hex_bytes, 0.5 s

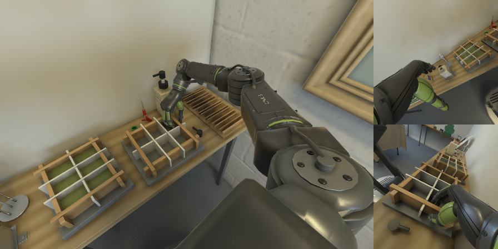R -47 519 491, 13 95 -27, -76 -8 -65, 25, tips 15 24 125, 24 64 126, 6 64 126, -10 42 58, -22 41 53. L -346 164 -77, 0 100 0, 66 0 -75, 96, tips 15 12 123, 21 -106 124, 4 -106 125, -13 -107 122, -28 -104 102. Base. Head -41 47. Camera 1340, 0 73 68, 100 0 0

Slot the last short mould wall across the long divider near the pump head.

8238097A7800800800B7E7F98348018027F27FF8008008007FF8068337FF7F2832800800800800800800000800800800800800800800800800800800800800800800800800800800800
